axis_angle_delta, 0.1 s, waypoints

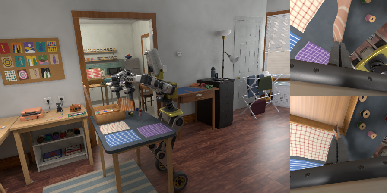R 448 -141 1039, -7 -3 -100, -85 -52 7, 2. L 355 13 1038, -13 -8 -99, -84 -52 16, 2. Base. Camera 817 1611 1416, -35 -91 -21, -93 37 -7

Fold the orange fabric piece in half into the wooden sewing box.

right position: 3.8 -1.5 0.1; rotation: -0.08 0.04 1.00 9.2; gripper: 0.0
left position: 1.6 -3.2 0.1; rotation: -0.21 0.27 0.94 9.8; gripper: 0.0
base: 0.1 0.0 0.0
